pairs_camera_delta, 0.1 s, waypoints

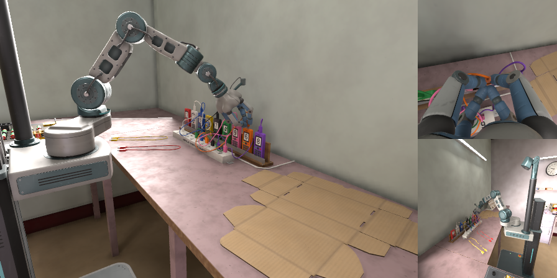R 145 -65 1110, 60 69 40, -26 65 -72, 5, tips 0 -14 155, 19 0 158, 0 9 153, -9 0 153. Base. Camera 416, 1 -95 -30

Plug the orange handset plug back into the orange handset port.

position x=+2 y=+3 z=+3 grip=-5 thumb thumb_x=+0 thumb_y=+13 thumb_z=-7 index index_x=-28 index_y=+0 index_z=-17 middle middle_x=+0 middle_y=-16 middle_z=-10 ring ring_x=+16 ring_y=+0 ring_z=-10 | base forward=+0 left=+0 turn_left=+0.0
